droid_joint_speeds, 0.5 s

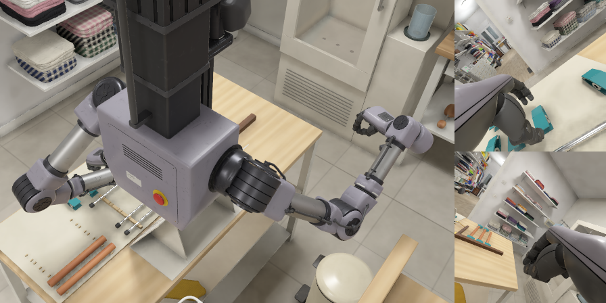R joints 39 27 88 87 -90 -49, 602 -250 1143, 17 47 -87, 30 81 50, 0, tips 13 40 124, 21 50 125, 5 49 125, -12 41 60, -27 39 55. L joints -53 15 126 -30 -82 108, 109 432 860, 0 5 -100, 0 -100 -5, 58, tips 15 -11 124, 24 -83 125, 5 -83 125, -11 -40 66, -27 -37 59. Torso joints 534. Base. Camera -594 -583 2231, 56 39 -73, 62 -79 5

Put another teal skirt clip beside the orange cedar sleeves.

[0.00, 0.00, 0.00, 0.00, 0.00, 0.00, 1.00, 0.000, 0.000, 0.000, 0.000, 0.000, 0.000, 0.000, 0.000, 0.000, 0.000, 0.000, 0.000, 0.000, 0.000, 0.000, 0.07, -0.06, -0.22, -0.05, 0.16, 0.04, 0.40, 0.000, 0.000, 0.000, 0.000, 0.000, 0.000, 0.000, 0.000, 0.000, 0.000, 0.000, 0.000, 0.000, 0.000, 0.000, 0.000, 0.000, 0.000, 0.000]
